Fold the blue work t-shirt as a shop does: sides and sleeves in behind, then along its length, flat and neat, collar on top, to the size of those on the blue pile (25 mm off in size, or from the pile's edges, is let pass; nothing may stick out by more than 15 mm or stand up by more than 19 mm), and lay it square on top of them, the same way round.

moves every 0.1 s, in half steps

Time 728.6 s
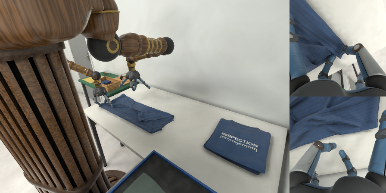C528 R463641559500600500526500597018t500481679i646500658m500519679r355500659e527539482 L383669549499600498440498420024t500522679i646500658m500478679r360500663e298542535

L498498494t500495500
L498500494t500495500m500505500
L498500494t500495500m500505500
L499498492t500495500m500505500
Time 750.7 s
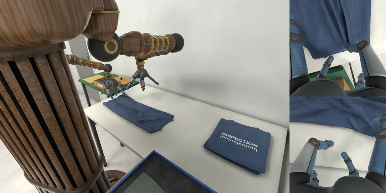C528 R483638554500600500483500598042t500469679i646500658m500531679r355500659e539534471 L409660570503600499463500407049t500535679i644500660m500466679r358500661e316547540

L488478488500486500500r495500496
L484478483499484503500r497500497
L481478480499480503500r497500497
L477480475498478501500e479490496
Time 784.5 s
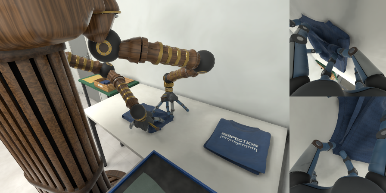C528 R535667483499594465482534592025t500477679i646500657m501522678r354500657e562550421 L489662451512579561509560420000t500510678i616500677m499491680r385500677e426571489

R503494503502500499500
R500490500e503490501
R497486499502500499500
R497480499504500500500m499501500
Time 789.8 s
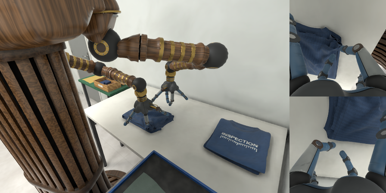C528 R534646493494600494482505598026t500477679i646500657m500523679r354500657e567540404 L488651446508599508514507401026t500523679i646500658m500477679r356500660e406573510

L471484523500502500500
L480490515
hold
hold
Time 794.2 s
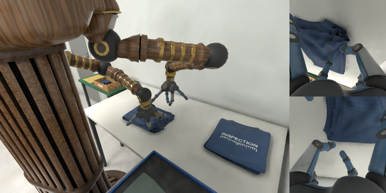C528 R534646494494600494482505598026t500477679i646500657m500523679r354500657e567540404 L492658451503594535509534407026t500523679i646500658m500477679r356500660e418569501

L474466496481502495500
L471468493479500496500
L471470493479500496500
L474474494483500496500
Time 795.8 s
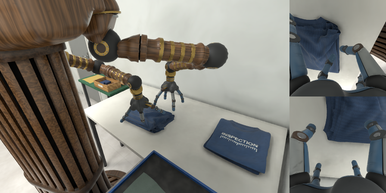C528 R534646494494600494482505598189t500395681i612500678m500603681r388500678e567540404 L483647449508599512509511401026t500523679i646500658m500477679r356500660e404571513

Rt500491497
hold
hold
L483494507498504501500
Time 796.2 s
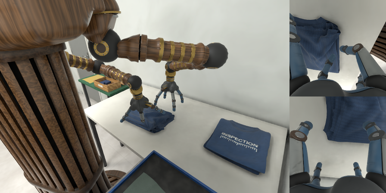C528 R534646494494600494482505598195t500390679i610500679m500610679r390500678e567540404 L483647449508599512509511401026t500523679i646500658m500477679r356500660e404571513

L469488515498508501500
L462484523498510501500
L457482527497512503500e464484533
L452480531497514503500e457478537
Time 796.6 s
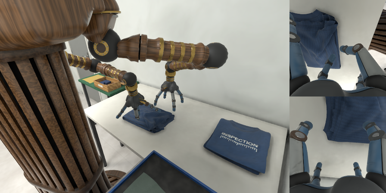C528 R534646494494600494482505598195t500390679i610500679m500610679r390500678e567540404 L476645453507599509502509400026t500523679i646500658m500477679r356500660e396569520

L447478535497516503500e452478540
L443478539497518503500e445480540
L441478544497518503500e441476540
L438478548498518505500e436472540
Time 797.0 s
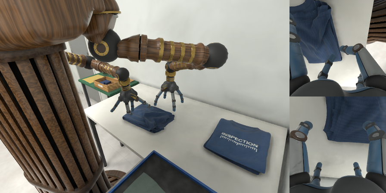C528 R534646494494600494482505598195t500390679i610500679m500610679r390500678e567540404 L462640464507600506487507401026t500523679i646500658m500477679r356500660e383564529

L437478552498520505500e431470537
L439482556498520505500e425468538
R496498500 L438484559500520504500e423466534
R486498497501502497500 L437486561500522504500e420464531
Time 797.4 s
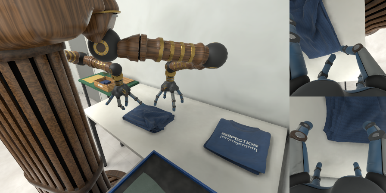C528 R534646494494600494482505598195t500390679i610500679m500610679r390500678e567540404 L449636476505600504471505405026t500523679i646500658m500477679r356500660e367557537

R472498494 L436486566498522505500e416462528
R459498491 L439488567497522503500e417460524
R455500491501500497500 L440486569499522503500
R450500490503502497500 L442486570500522504500
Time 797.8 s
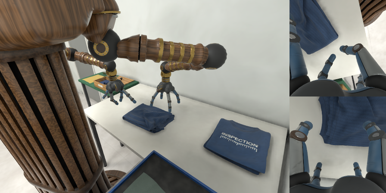C528 R525647492496600495483504599195t500390679i610500679m500610679r390500678e566541405 L436633492504600502454503411026t500523679i646500658m500477679r356500660e347549543

R448502489e498508510 L444490569500522504500
R445504488504502498500e495510515 L449490569499522503500
R445504488503502497500 L451490570499522503500
R445504488 L454492567499520503500
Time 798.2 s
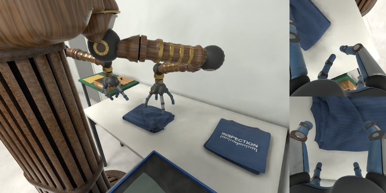C528 R514648490498600497485503599195t500390679i610500679m500610679r390500678e566543407 L425631507502600501439502421026t500523679i646500658m500477679r356500660e331540544

R448506489502502499500 L458494565501518502500e452464499
R449508491502502499500 L461496562501518502500
R453510491502502499500 L464494559501516502500
R458512492501502497500 L468496552499514503500
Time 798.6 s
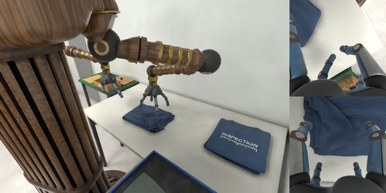C528 R504650489499600498487501599195t500390679i610500679m500610679r390500678e564548410 L417630521501600500429501429026t500523679i646500658m500477679r356500660e320534544

R459516491501502497500 L471498549501514502500
R462518492 L477498542500512500500
R467520494502500499500 L482498534500510500500
R472520494502502499500 L489498520
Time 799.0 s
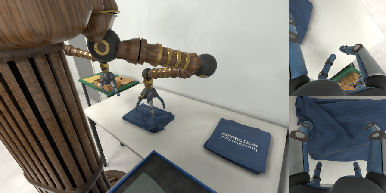C528 R496655488500600499488501599195t500390679i610500679m500610679r390500678e562553413 L413630530500600500423500436026t500523679i646500658m500477679r356500660e314531543

R476518495502502499500
R481516495e495512513
R486514497
R492506497
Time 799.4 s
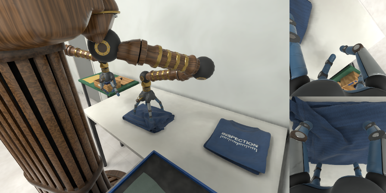C528 R493658487500600500488500599195t500390679i610500679m500610679r390500678e561556415 L413630530500600500423500436026t500523679i646500658m500477679r356500660e313531543

hold
R497498499
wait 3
R499504498
R499510498
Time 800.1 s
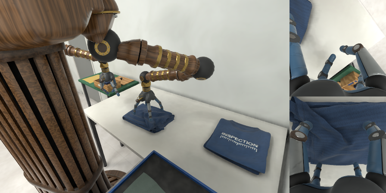C528 R493659487500600500488500599195t500390679i610500679m500610679r390500678e561557415 L413630530500600500424500436026t500523679i646500658m500477679r356500660e313531543

R497516499
R497518499
R497520499
R497522499
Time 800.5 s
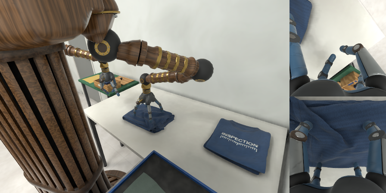C528 R493662487500600500488500599195t500390679i610500679m500610679r390500678e560559415 L413630530500600500424500436026t500523679i646500658m500477679r356500660e313531543

R497522497
R497520497
R499516498
R499512498
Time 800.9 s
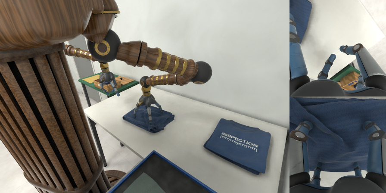C528 R492667487500600500488500599195t500390679i610500679m500610679r390500678e559562415 L413630530500600500424500436026t500523679i646500658m500477679r356500660e313531543

R497508499
hold
Rm501500499
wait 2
R496500495500506500500r500500501
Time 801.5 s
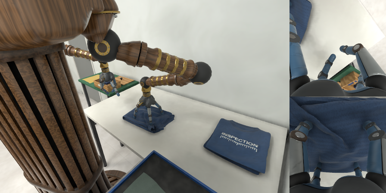C528 R492668487500600500488500599195t500390679i610500679m500609678r390500678e559562415 L413630530500600500424500436026t500523679i646500658m500477679r356500660e313531543

R492500492502512499500t500501501
R487500490502516499500m500500501
R486500486500518500500
R486502486500520500500t500501500i500501500r501500500
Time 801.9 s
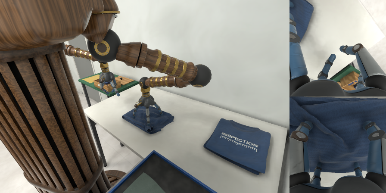C528 R491668486500600500497500600195t500390679i610500679m501611678r390500679e558565413 L413630530500600500424500436026t500523679i646500658m500477679r356500660e313531543

R483502485500522500500e492520490
R481500486500524500500e492520490
R483502485502524499500i500501501
R485502485502522499500t500499500m499498501r501499500
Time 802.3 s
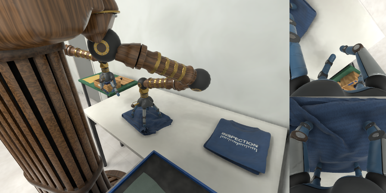C528 R488668483500600500513500599195t500391679i610500679m501611679r390500679e556570410 L413630530500600500424500436026t500523679i646500658m500477679r356500660e313531543

R486500486500520500500i499501501
R486502488500518500500
R490502491500514500500t500500499
R493502494i500500499
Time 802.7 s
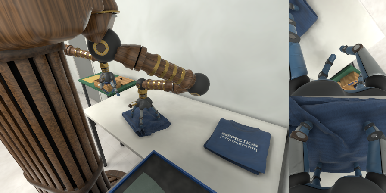C528 R485668481500600500527500596195t500390679i609500680m500610679r391500679e554573407 L413630530500600500424500436026t500523679i646500658m500477679r356500660e313531543

hold
hold
hold
R495500493499506498500t500500501m499498500
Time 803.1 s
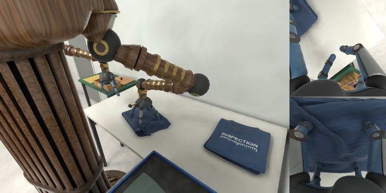C528 R485668481500600500528500596195t500390678i609500679m500610679r390500679e554574407 L413630530500600500424500436026t500523679i646500658m500477679r356500660e313531543

R492500492499510498500
R490502491502512499500
R489502489502514499500i501500500m500499500
R486500488500516500500
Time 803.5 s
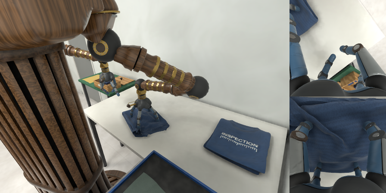C528 R484668479500600500536500593195t500390679i609500679m499609679r390500679e553576405 L413630530500600500424500436026t500523679i646500658m500477679r356500660e313531543

R486500488500518500500
R486502488500520500500 L497500499
R484502487500522500500
R484500487502522499500
